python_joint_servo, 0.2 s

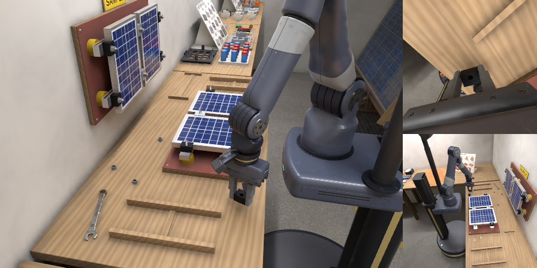R joints -47 34 114 0 31 160, 285 246 41, 0 0 -100, 92 -39 0, 35. Torso joints 533. Base. Camera 258 873 604, 17 -84 -52, -98 -21 1
arm.servo_j([-0.828, 0.593, 1.993, 0.001, 0.548, 2.797])
arm.gripper.move(0.035)
torso.move(0.533)
base.move(0.000, 0.000, 0.000)

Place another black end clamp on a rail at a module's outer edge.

arm.servo_j([-0.723, 0.469, 2.050, 0.002, 0.616, 2.587])
arm.gripper.move(0.029)
